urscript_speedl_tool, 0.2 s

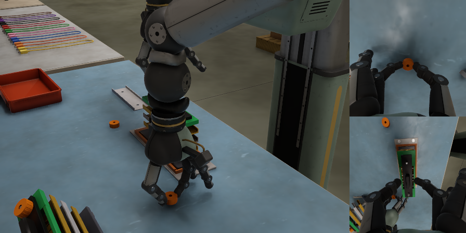R -33 306 831, 0 100 0, 86 0 51, 28, tips 0 -24 145, 23 103 129, 0 22 147, -23 96 135. L -15 459 594, 0 100 0, -77 0 -64, 19, tips 0 20 144, 23 -80 145, 0 -17 146, -23 -78 145. Base. Camera 488, -1 45 90, 100 1 0

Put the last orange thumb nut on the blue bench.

speedl(in_tool([-0.106, 0.002, 0.080, 0.01, -0.01, 0.07]), a=5) # right
rq_move(200) # right
set_thumb([0.000, 0.000, 0.000]) # right
set_index([0.000, 0.000, 0.000]) # right
set_middle([0.000, 0.000, 0.000]) # right
set_ring([0.000, 0.000, 0.000]) # right
speedl(in_tool([-0.003, 0.000, 0.041, 0.00, 0.00, 0.00]), a=5) # left
rq_move(246) # left
set_thumb([0.000, 0.000, 0.000]) # left
set_index([0.000, 0.000, 0.000]) # left
set_middle([0.000, 0.000, 0.000]) # left
set_ring([0.000, 0.000, 0.000]) # left
set_base([0.000, 0.000, 0.00])
